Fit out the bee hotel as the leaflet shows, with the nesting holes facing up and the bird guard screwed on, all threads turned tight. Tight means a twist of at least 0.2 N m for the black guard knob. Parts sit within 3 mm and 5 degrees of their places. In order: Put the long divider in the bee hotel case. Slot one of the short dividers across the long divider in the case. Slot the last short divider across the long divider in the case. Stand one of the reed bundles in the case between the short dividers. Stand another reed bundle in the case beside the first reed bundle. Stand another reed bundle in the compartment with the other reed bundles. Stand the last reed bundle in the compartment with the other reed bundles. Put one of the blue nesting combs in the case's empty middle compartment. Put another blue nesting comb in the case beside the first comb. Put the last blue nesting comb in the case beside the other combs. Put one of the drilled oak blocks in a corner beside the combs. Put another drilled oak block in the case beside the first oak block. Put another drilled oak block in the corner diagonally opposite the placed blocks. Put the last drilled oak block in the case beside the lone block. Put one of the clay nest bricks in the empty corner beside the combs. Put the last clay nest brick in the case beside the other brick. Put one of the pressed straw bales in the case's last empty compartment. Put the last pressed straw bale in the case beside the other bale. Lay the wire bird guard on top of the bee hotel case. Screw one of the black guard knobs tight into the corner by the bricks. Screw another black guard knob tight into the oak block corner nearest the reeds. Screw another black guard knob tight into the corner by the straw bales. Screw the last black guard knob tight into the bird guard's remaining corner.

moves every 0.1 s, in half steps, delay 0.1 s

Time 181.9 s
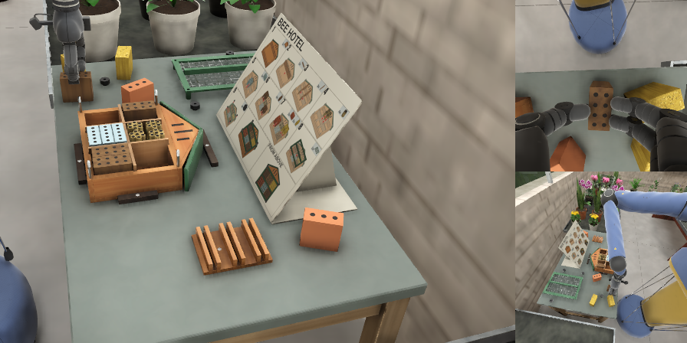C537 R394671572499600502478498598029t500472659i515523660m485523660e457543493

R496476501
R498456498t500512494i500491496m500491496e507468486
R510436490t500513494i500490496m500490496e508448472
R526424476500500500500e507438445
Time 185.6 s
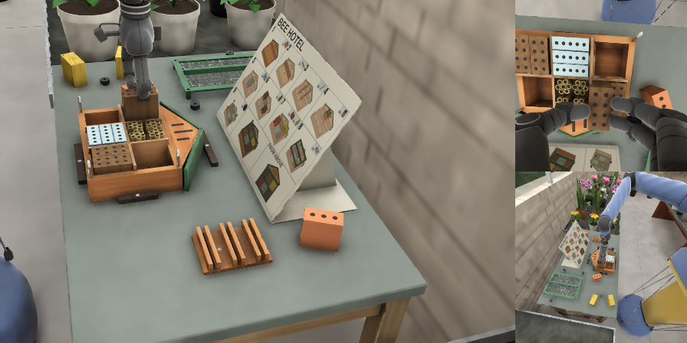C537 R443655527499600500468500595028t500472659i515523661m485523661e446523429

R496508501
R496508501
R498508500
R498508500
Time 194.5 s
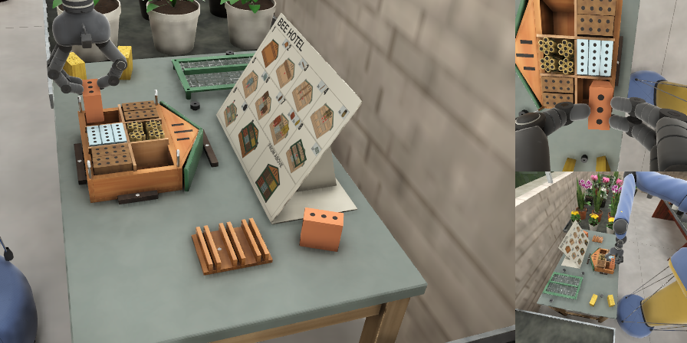C537 R417652523502600501405502469029t500472660i515523661m485523661e446518429

hold
R499496504
R501496504498500502500
R501496504
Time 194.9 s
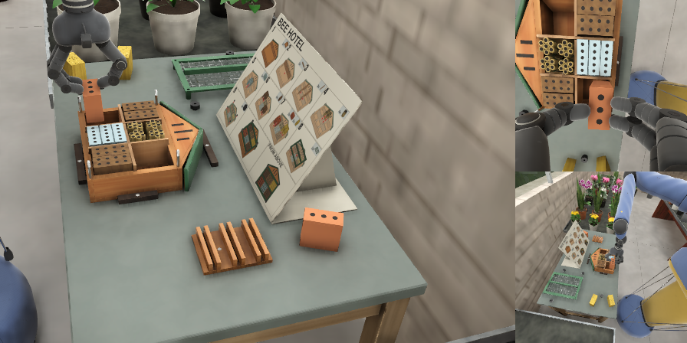C537 R418652523502600501405502469029t500472660i515523661m485523661e446518430

R498500502
R496506501
R496508499
R498508498
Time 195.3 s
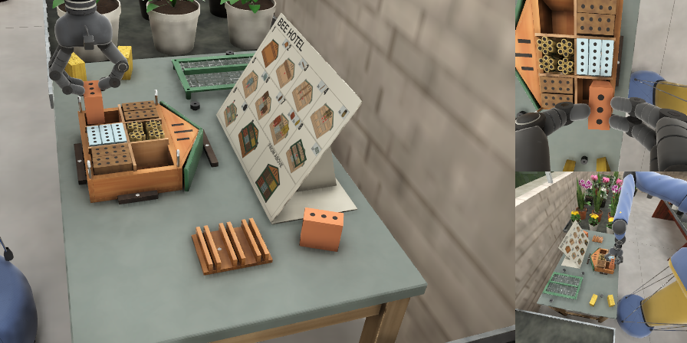C537 R418653523501600501405501469029t500472660i515523661m485523661e446519430

R498506498
R498506498
R498506498
R498508500
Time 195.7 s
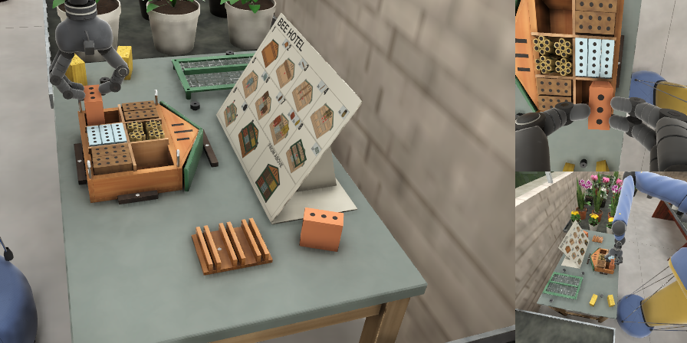C537 R418656523500600501405501469029t500472660i515523661m485523661e446520430

R496508501
R496506501
R496506501t500518490i500485493
R496508501
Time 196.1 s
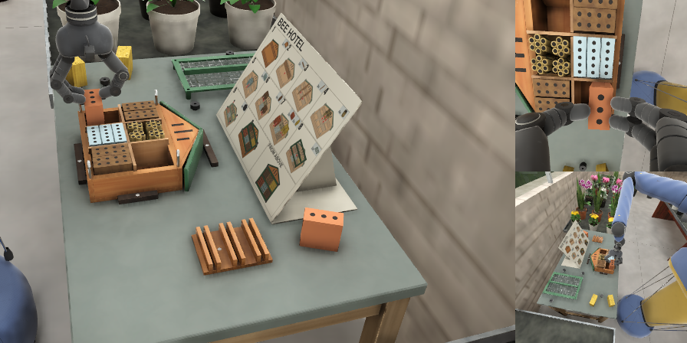C537 R418658523501600501405501469029t500472660i515523661m485523661e446522430

R496508501
R496506501
R496506501
R497506503
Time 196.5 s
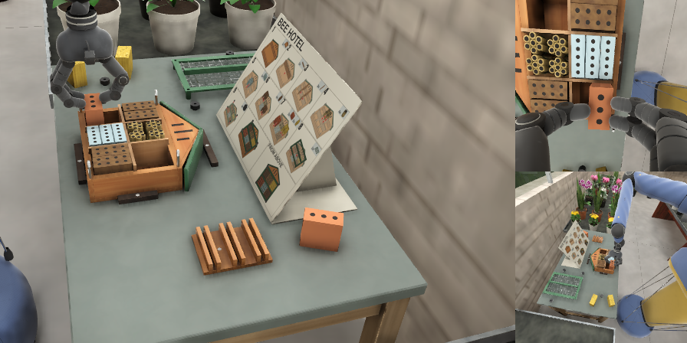C537 R418661522501600501405501469029t500472660i515523661m485523661e447524431

R497508503e493522487
R496508501e490528484
R498508498e491522486
R498506500
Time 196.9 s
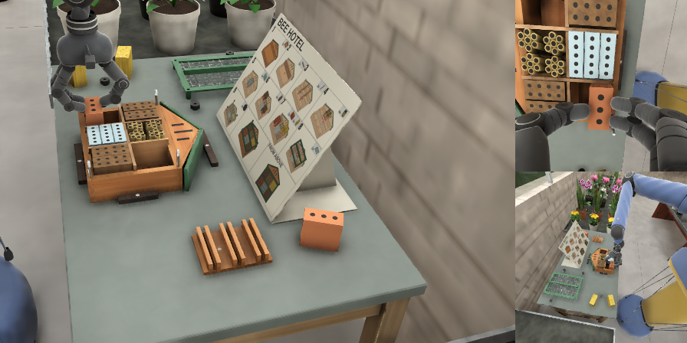C537 R417663523500600501405501469029t500472660i515523661m485523661e446527430

R498506500
R496508501
R496508501
R496506501
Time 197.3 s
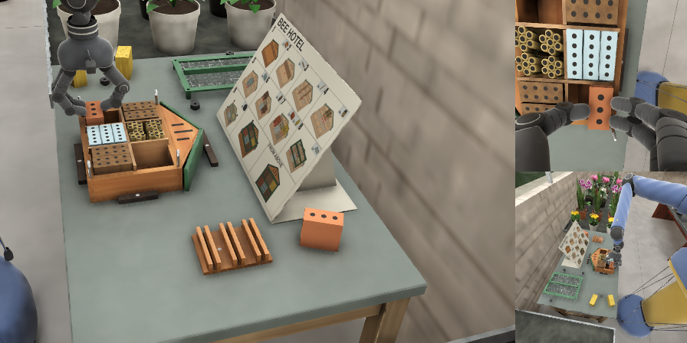C537 R418666523501600501405501469029t500472660i515523661m485523661e446530430

R496506501
R498508500
R498506500
hold
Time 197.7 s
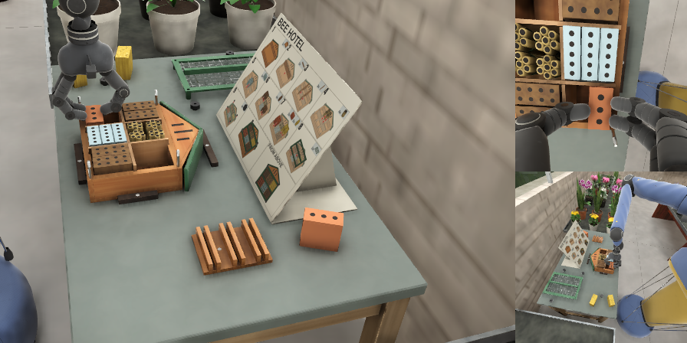C537 R418668522500600501405501469029t500472660i515523661m485523661e446531430

hold
Ri500486493m500486494
R498500500t500509496i500493497m500493497
Rt500499500i500500501m500501500
Rt500498500i500502500m500502500
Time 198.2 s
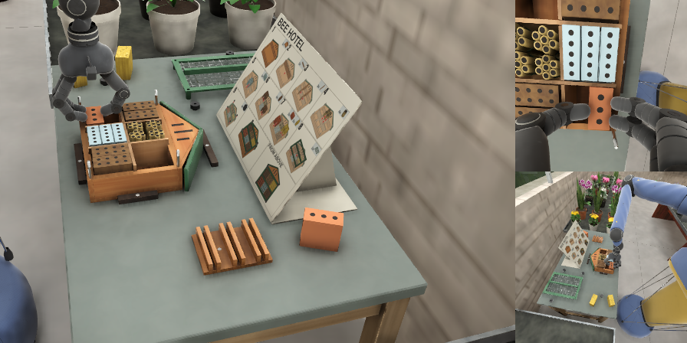C537 R418669523500600501405501469029t500472660i515523661m485523661e446532430

Rt500497500i500503500m500503500
R496496501t500495500i500505500m500505500
R497494503t500495500i500507500m500507500
R497486503t500498499i500505499m500505499
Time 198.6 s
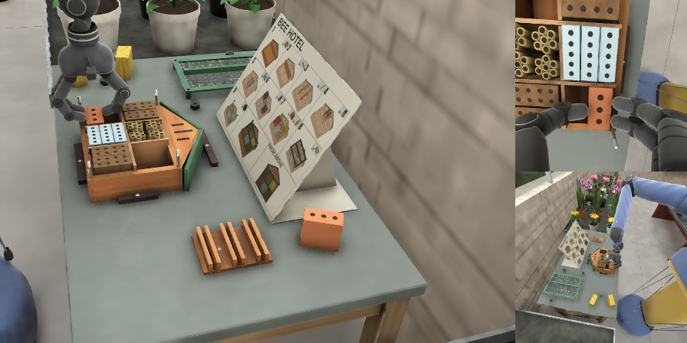C537 R417669522500600501405501469036t500469660i515527661m485527661e446532430

R496476501
R498458500
R497446503
R496462501
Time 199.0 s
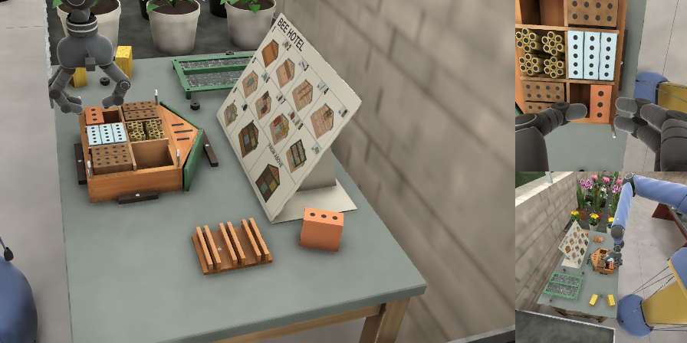C537 R418662522501600501405501469041t500467659i515531660m485531660e446529429

R498486502498500500500t500501500
hold
hold
R511492485t500496500i500504500m500503500e488490472
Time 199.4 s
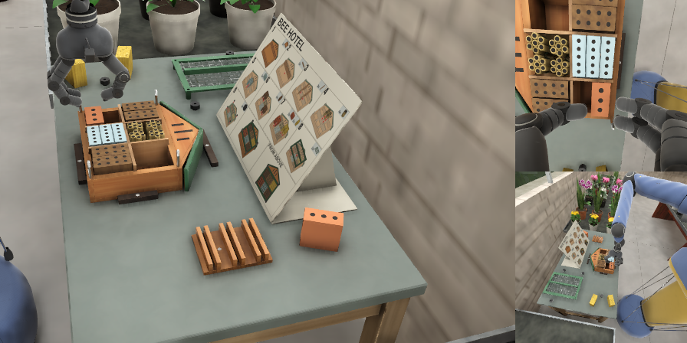C537 R418659523500600501405501469041t500468659i515531660m485531660e446527429

R530484469t500493506i500512512m500512512e476484448
R551484452500502500500t500484516i500515516m500515516e463486426
R568490438500504500500t500477517i500522515m500522515e454490418
R579492430500506500500t500481511e451488416
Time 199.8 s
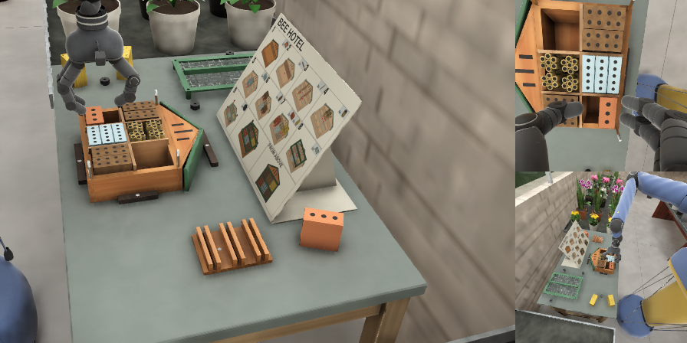C537 R426657515500600500405500470066t500456670i515545673m485545673e441525420

R580496427500508500500m500510503e451492423
R582496427500510498500t500496500e452496431
R581498429500510498500e457496444
R581498429500512498500i500501500
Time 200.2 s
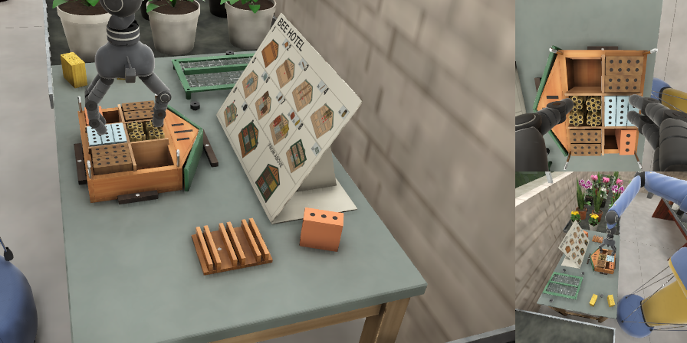C537 R445657499500600500403500476094t500441677i515557678m485557678e431522404

R580496427500512498500
R580498425500514498500
R580496427500516498500
R580496427498516498500e482496481
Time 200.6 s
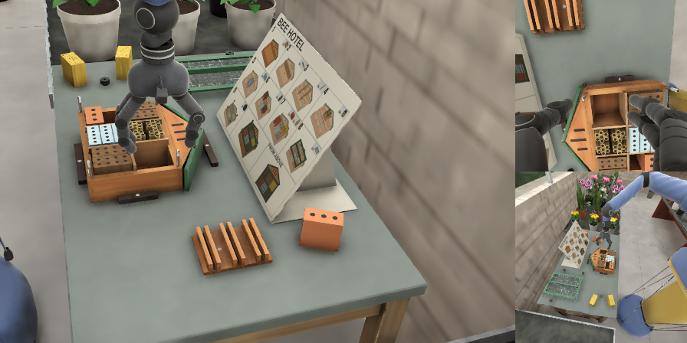C537 R463657483500600501401500485094t500441677i515557678m485557678e423522394

R580498427498516498500e490498492
R583498431500514498500e493498495
R584496435500514498500
R589494440500516498500
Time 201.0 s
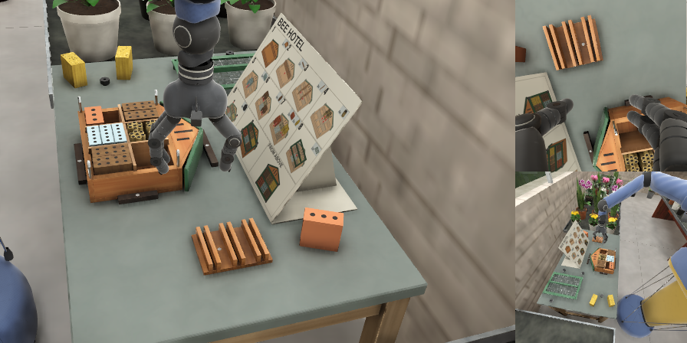C537 R482658467499600501400499496094t500441677i515557678m485557678e420522391

R594496445498514498500
R598496452498512498500
R602496460498512498500e541500548
R604496469499510496500e545500556
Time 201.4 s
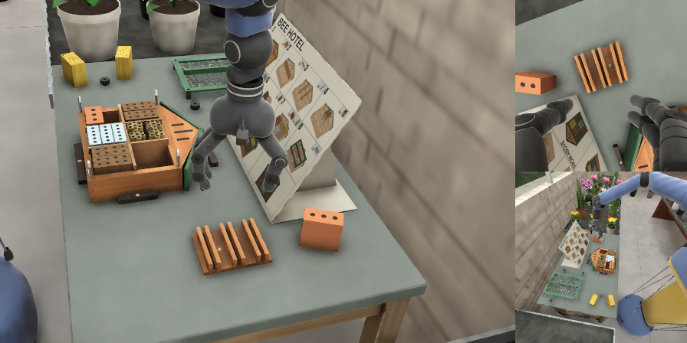C537 R503658456499600500400499507094t500441677i515557678m485557678e424522395

R606494479499508496500e553504564
R604498481497508497500e560510577
R605498485497506497500
R594502490
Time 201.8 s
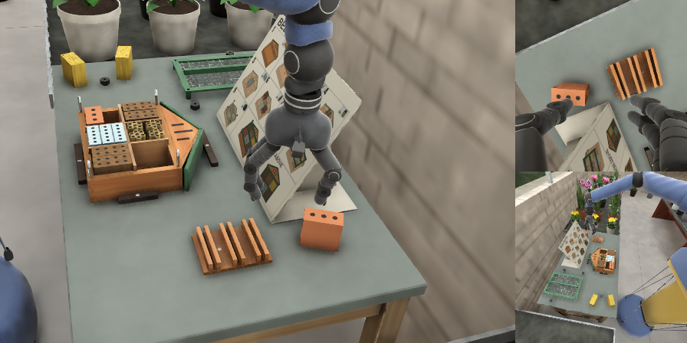C537 R527658451499600500401499513094t500441677i515557678m485557678e434522409

R576510492498502498500
R546518494
R518522500
R502514500499500496500
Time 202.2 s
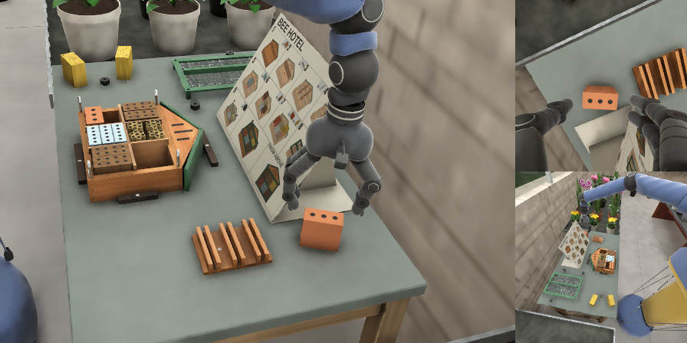C537 R541662449498600500401498515094t500441677i515557678m485557678e444526424

R496502501
hold
hold
R495506505498502498500t500504500i500496500m500496500
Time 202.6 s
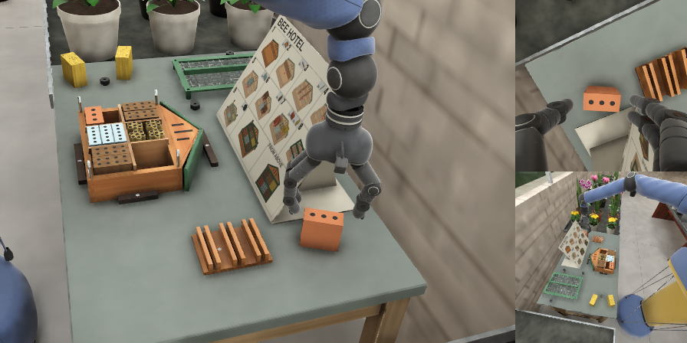C537 R541664449500600500401500515094t500441677i515557678m485557678e444528425

R493516506t500505500i500495500m500495500
R493524504i500495500
R496526501t500504500i500495500m500495500
R496522501t500504500i500495500m500495500
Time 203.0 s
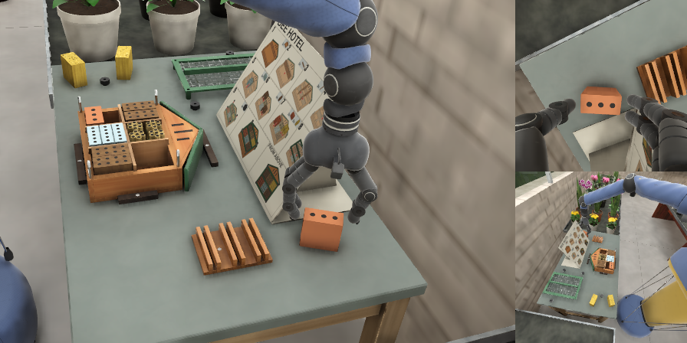C537 R541668450500600499401500516085t500445677i515553678m485553678e444530426

R497514503t500504500i500495500m500495500
R497504503t500505500i500495499m500495499
Rt500505499i500495497m500495497
Rt500505497i500495495m500495495
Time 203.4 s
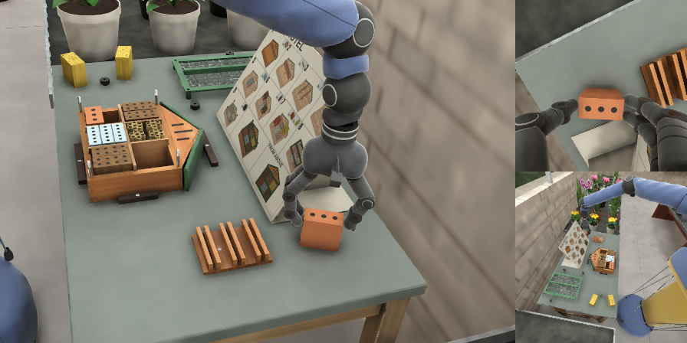C537 R541672450500600499401500516074t500450677i515547678m485547678e445532427

Rt500505494i500499499m500497497
Rt500506500i500496500m500496500
Rt500516500i500489500m500489500
Rt500524498i500480497m500480498
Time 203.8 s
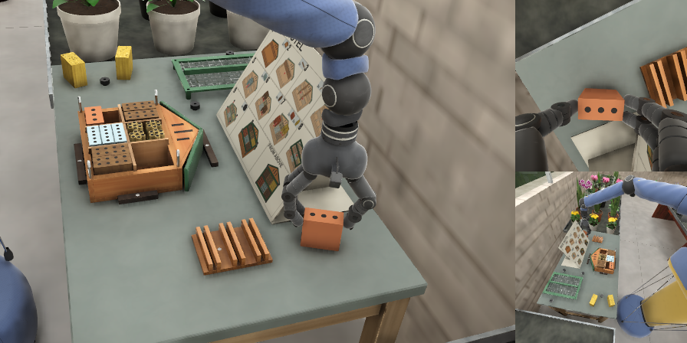C537 R541672450500600499401500516070t500453674i515545676m485545675e444532427

Rt500528495i500479496m500479497
Ri500480495m500480495
R494494501t500527493
hold
Rm500480496
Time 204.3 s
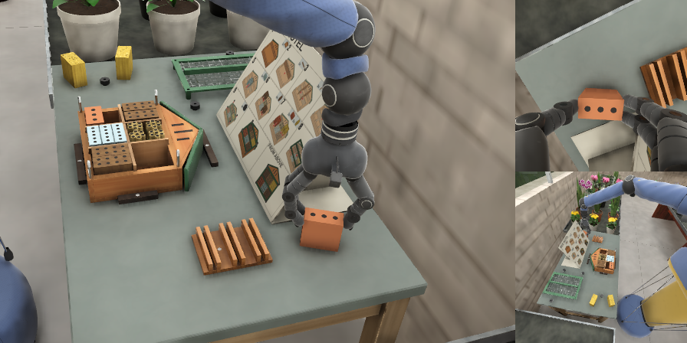C537 R541672450500600499401500516067t500454676i515544675m485544675e444532426

hold
hold
R497474503
R494450501
R488422503498502500500
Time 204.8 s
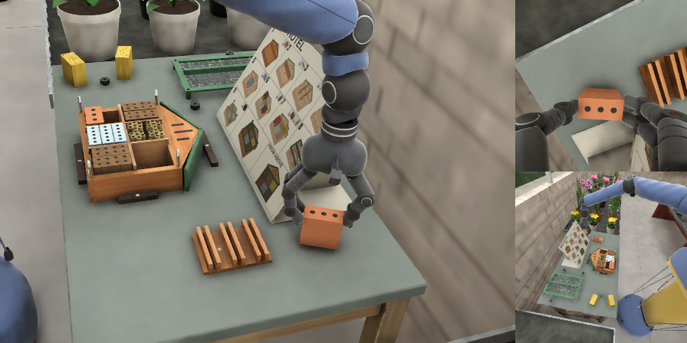C537 R541669450500600499401500515067t500454676i515544675m485544675e444531426

R476404503498506500500e489456478
R459402507500508500500e477454460
R438414507500510502500e470462447
R419436512500512502500e463474443
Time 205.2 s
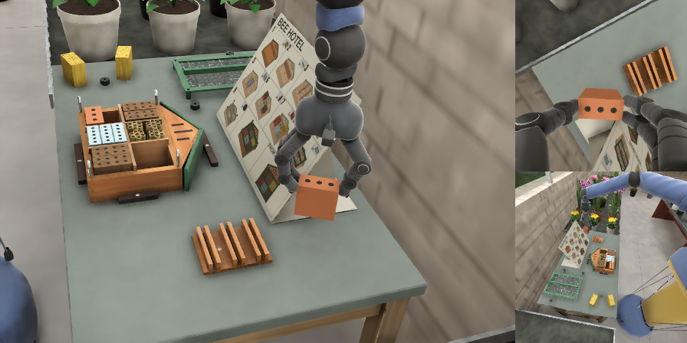C537 R535650451501600498402502520067t500454676i515544675m485544675e439521416

R403458515500516502500
R393478517500520502500
R392490519501522504500
R395496527501522504500
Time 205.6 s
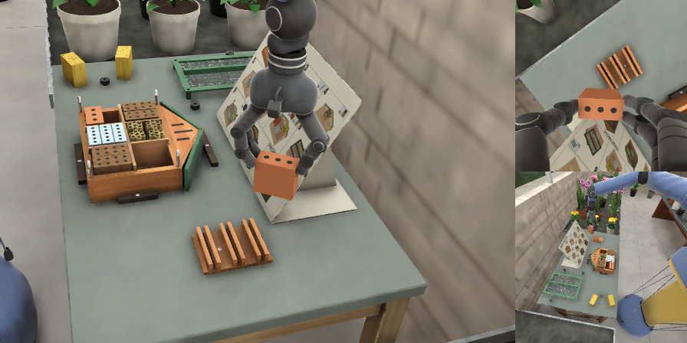C537 R514643453502600498405502532067t500454676i515544675m485544675e428517400

R397498536502526502500
R399498546500530502500
R404496556500532502500
R410496565500532502500e495500497
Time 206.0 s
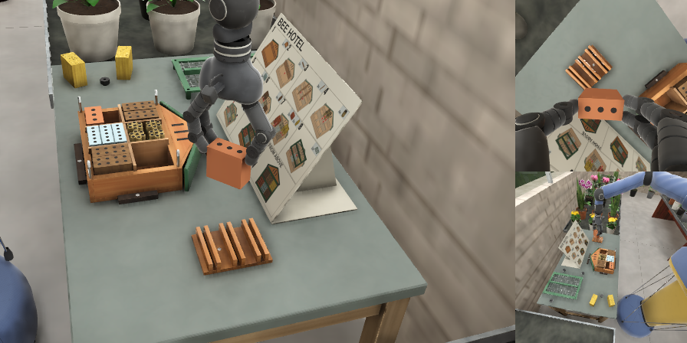C537 R493642461502600498414503551067t500454676i515544675m485544675e419519391

R414498568501532504500
R420496575500534502500
R421496579500534502500
R421496580500532502500e521502522
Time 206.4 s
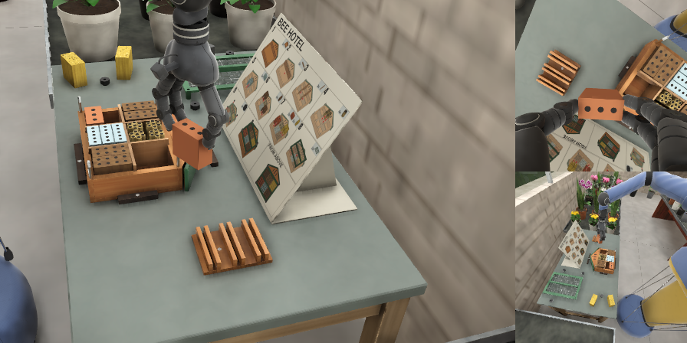C537 R476643476502600498429503570067t500454676i515544675m485544675e419519391

R423498580502532502500e525500529
R425496578500530502500e530500534
R425494578500528502500
R425496580500524502500
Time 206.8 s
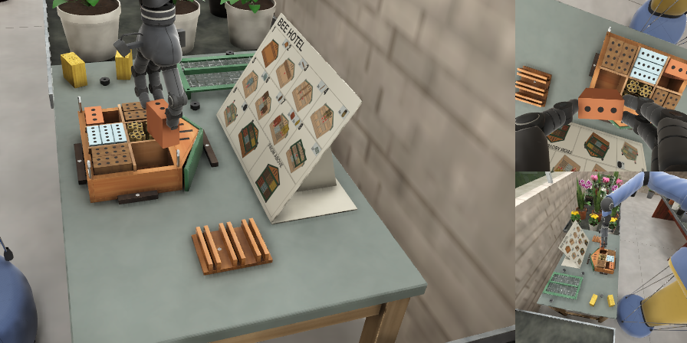C537 R460642492501600498447503585067t500454676i515544675m485544675e425519397

R423496580500522500500e537500549
R425496580500520500500e541496557
R425498578500516502500e539504557
R425500578500512502500e543506564
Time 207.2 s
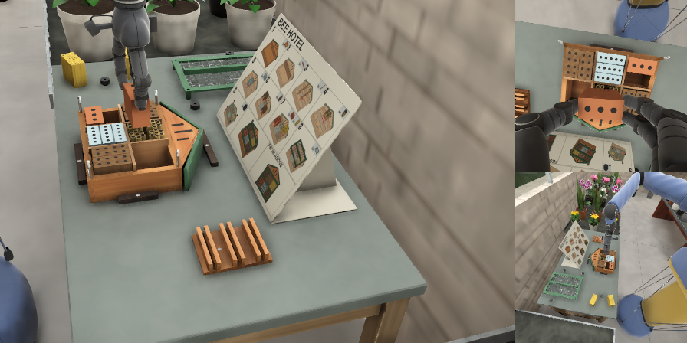C537 R444643509501600498462503592067t500454676i515544675m485544675e434519409

R428504573500510500500e542510571
R439508566500508500500e537510568
R448520552e528518555
R468522532502502502500e514516526
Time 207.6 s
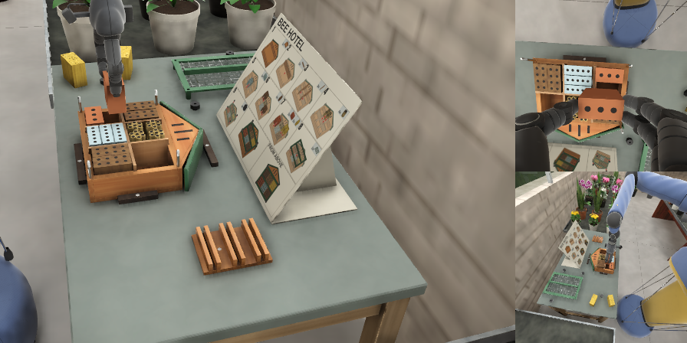C537 R429646524501600497469503595067t500454676i515544675m485544675e444521425

R485520514
R494512501
R498502498500500500500
hold
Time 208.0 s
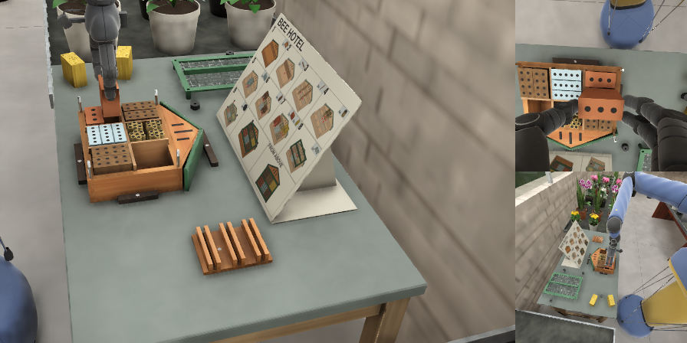C537 R427650527500600498469502595067t500454676i515544675m485544675e447523431

R497496503
hold
hold
R498496500
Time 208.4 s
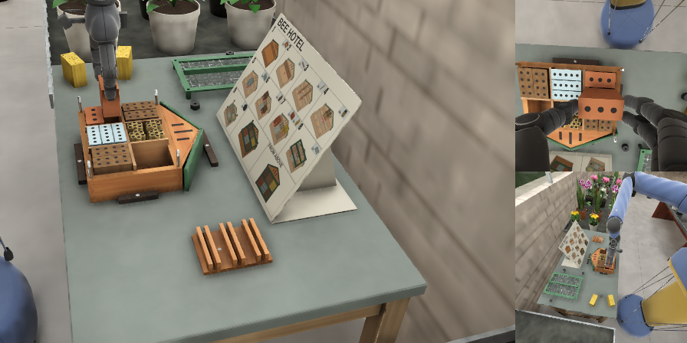C537 R427650527500600498469502595067t500454676i515544675m485544675e447523431

hold
R498496500
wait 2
R498498500
R498498500502500500500
R498500498504500499500
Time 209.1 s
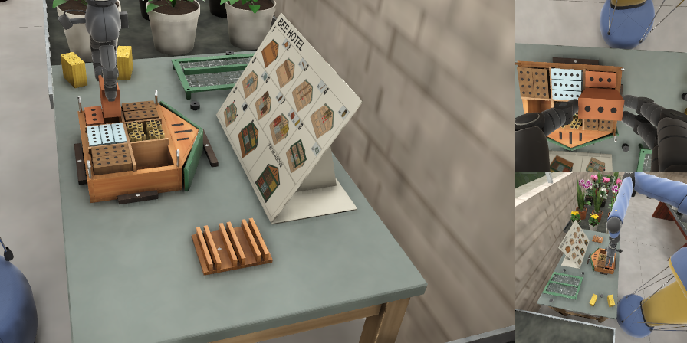C537 R427650527500600498469502595067t500454676i515544675m485544675e447524431

hold
R497500497502500500500
R498504500
R496506501
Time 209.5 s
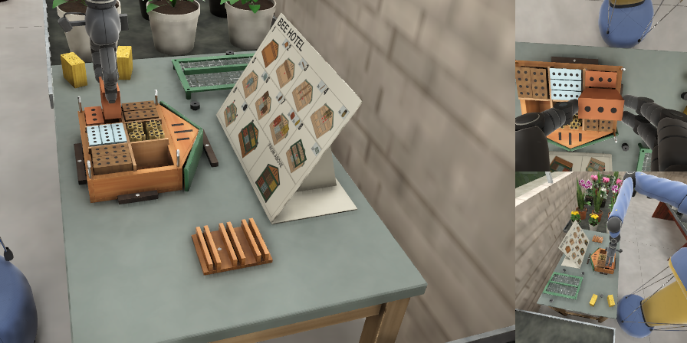C537 R427651526501600500469500595067t500454676i515544675m485544675e446524428

R494502501
R494498501
R496500501
R496504501
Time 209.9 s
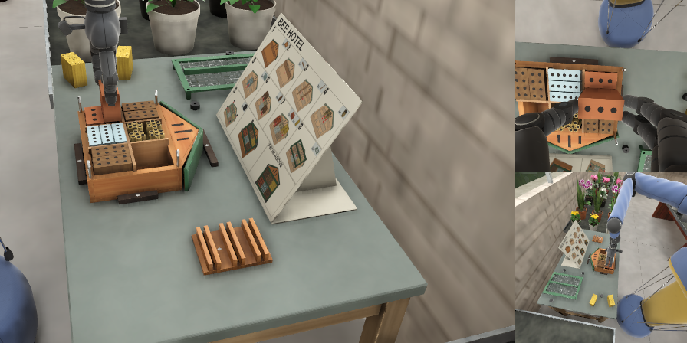C537 R427652526501600500469500595067t500454676i515544675m485544675e445525428

R498506498
R500506498
R500506498
R498506498
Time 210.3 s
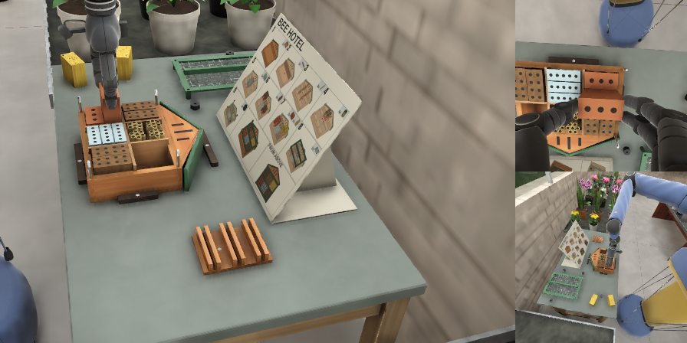C537 R427654526501600500469500595067t500454676i515544675m485544675e445527428

R496508501
R496506501
R496506501
R496506501
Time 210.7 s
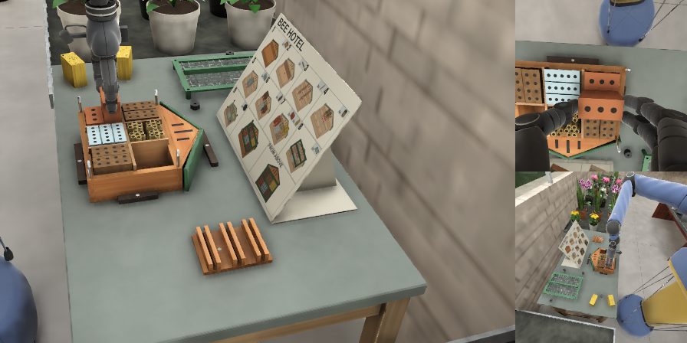C537 R427657526500600500469500595067t500454676i515544675m485544675e445528428

R497508503
R498508502
R498508500
R498506500
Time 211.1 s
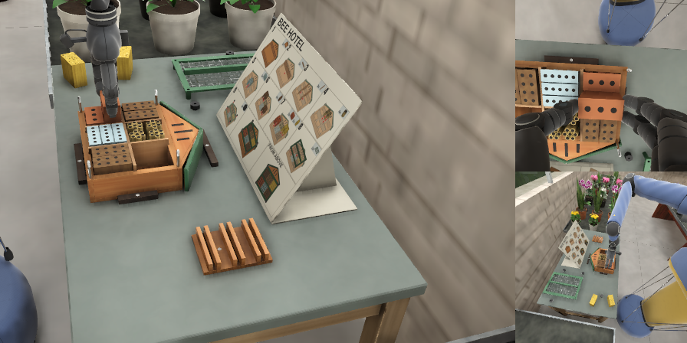C537 R427659526500600500469500595067t500454676i515544675m485544675e446530429

R496506501
R497506503
R497506503
R498508500
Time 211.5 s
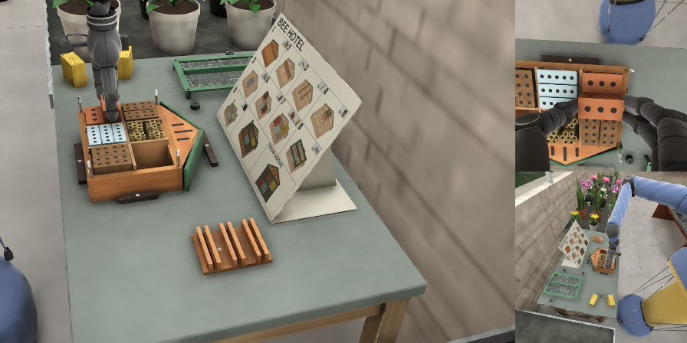C537 R427662526501600500469500595067t500454676i515544675m485544675e446531429

hold
hold
R496496501
hold
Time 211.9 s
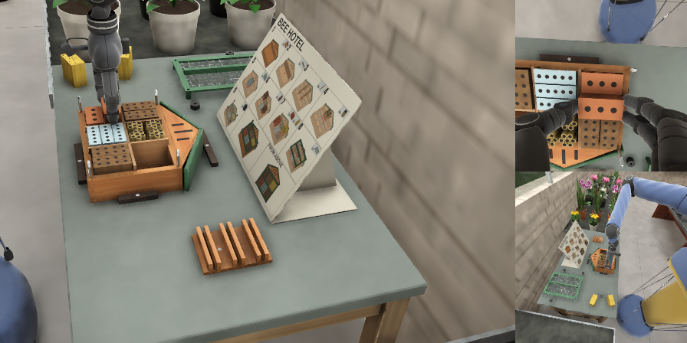C537 R427663526500600500469500595067t500454676i515544675m485544675e446532429

Rt500525494i500482496m500482497
R497498503t500511498i500492499m500492499
Rt500500501i500500501m500500501
Rt500498501i500502503m500502503
Rt500497501i500503502m500503502
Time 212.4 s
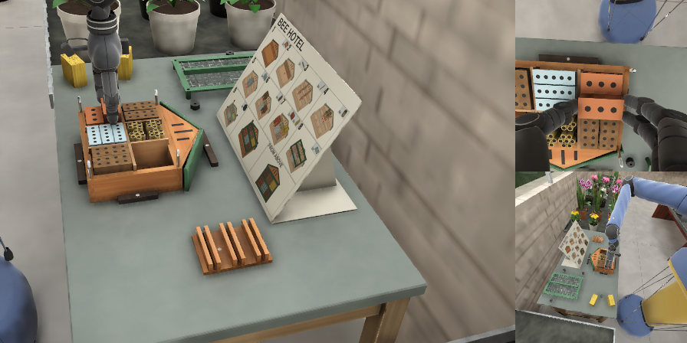C537 R427664526501600500469500595070t500453676i515545676m485546676e446532430

Rt500496500i500503501m500503501
R498496500t500496500
R498488500e497492495
R498480500i500502500m500502500e496488493
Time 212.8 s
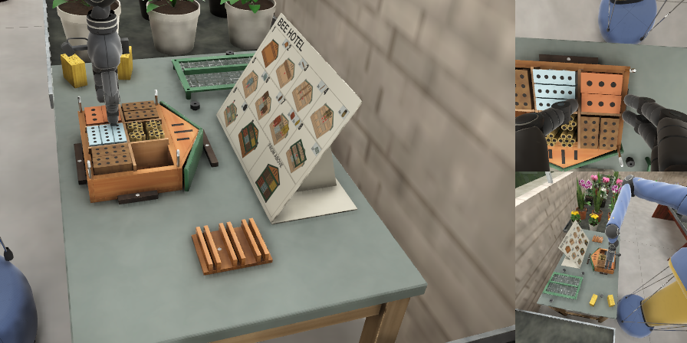C537 R427663526501600500469500595077t500449676i515548678m485549678e446532429

R496472501i500502500m500502500e496484491
R496466501t500499500
R498474502i500502500
hold
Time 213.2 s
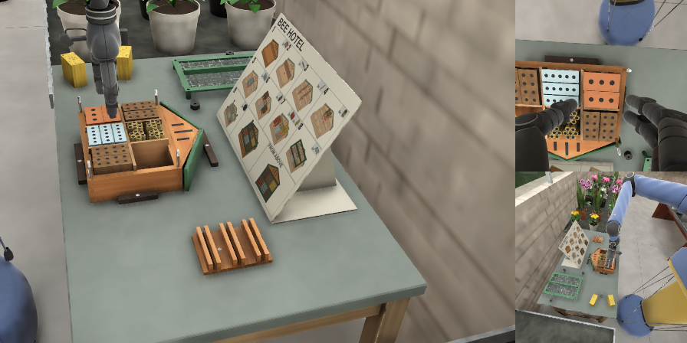C537 R427658526501600500469500595080t500448676i515550678m485550678e446529428

R497496503
hold
Rt500502500i500498500m500498500
R495494515500496500500t500509493i500490492m500490491
